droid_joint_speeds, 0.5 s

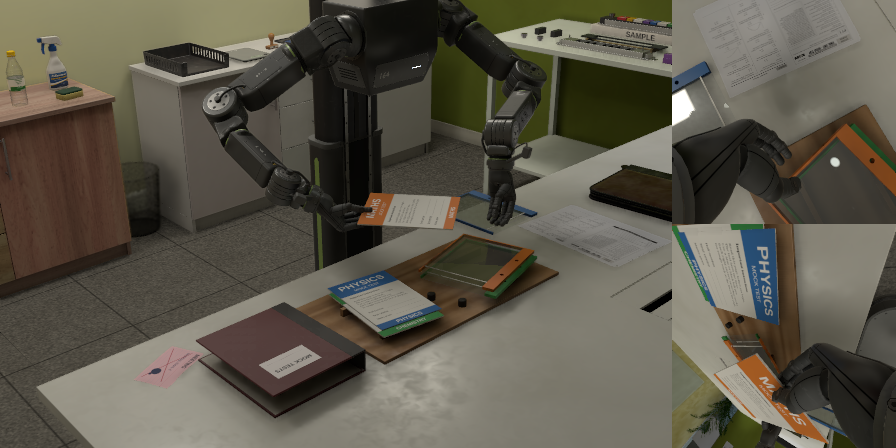R joints -40 56 18 100 -48 44 -92, 402 -379 149, 69 69 21, 15 15 -98, 0, tips 13 34 104, 18 44 104, 4 44 105, -10 42 102, -23 40 91. L joints 61 10 -85 77 -123 68 -9, 534 -85 86, 27 -74 -62, 4 -63 77, 24, tips 12 -21 104, 18 -58 105, 3 -57 105, -10 -58 102, -23 -60 92. Torso joints 753. Base. Camera 1725 -1573 920, -70 58 -41, 65 76 -3

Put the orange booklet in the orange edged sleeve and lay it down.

[0.00, 0.00, 0.00, 0.00, 0.00, 0.00, 0.00, 1.00, 0.000, 0.000, 0.000, 0.000, 0.000, 0.000, 0.000, 0.000, 0.000, 0.000, 0.000, 0.000, 0.000, 0.000, 0.000, -0.10, -0.21, -0.05, -0.42, -0.03, -0.20, -0.13, 0.70, 0.000, 0.000, 0.000, 0.000, 0.000, 0.000, 0.000, 0.000, 0.000, 0.000, 0.000, 0.000, 0.000, 0.000, 0.000, 0.000, 0.000, 0.000, 0.000]
